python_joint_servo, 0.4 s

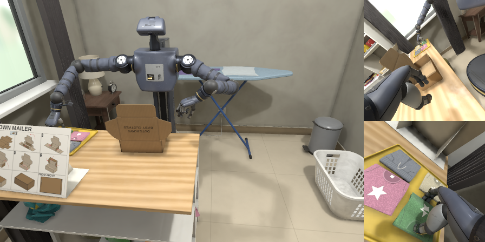R joints 46 89 -69 91 81 -38 14, 460 -558 25, -13 1 -99, 98 -12 -13, 68, tips 15 4 125, 24 88 125, 6 87 125, -10 40 66, -22 39 59. L joints 46 60 -34 102 111 -82 -54, 466 243 172, 1 -17 -98, -5 98 -17, 26, tips 15 -26 124, 23 -67 125, 6 -67 125, -10 -40 66, -21 -39 60. Torso joints 621. Base. Camera 1597 385 745, -87 -13 -47, -12 99 -3
right.servo_j([0.805, 1.550, -1.197, 1.587, 1.417, -0.672, 0.240])
right.gripper.move(0.068)
right.move_thumb(0.015, 0.004, 0.125)
right.move_index(0.024, 0.088, 0.125)
right.move_middle(0.006, 0.087, 0.125)
right.move_ring(-0.010, 0.040, 0.066)
right.move_little(-0.022, 0.039, 0.059)
left.servo_j([0.797, 1.049, -0.592, 1.787, 1.941, -1.423, -0.944])
left.gripper.move(0.026)
left.move_thumb(0.015, -0.026, 0.124)
left.move_index(0.023, -0.067, 0.125)
left.move_middle(0.006, -0.067, 0.125)
left.move_ring(-0.010, -0.040, 0.066)
left.move_little(-0.021, -0.039, 0.060)
torso.move(0.621)
base.move(0.000, 0.000, 0.000)

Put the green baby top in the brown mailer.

right.servo_j([0.794, 1.566, -1.207, 1.605, 1.408, -0.634, 0.255])
right.gripper.move(0.024)
right.move_thumb(0.017, 0.037, 0.120)
right.move_index(0.023, 0.071, 0.124)
right.move_middle(0.006, 0.071, 0.123)
right.move_ring(-0.010, 0.040, 0.063)
right.move_little(-0.021, 0.039, 0.057)
left.servo_j([0.802, 1.045, -0.595, 1.784, 1.938, -1.425, -0.941])
left.move_index(0.023, -0.067, 0.126)
left.move_ring(-0.010, -0.041, 0.066)
left.move_little(-0.021, -0.039, 0.059)
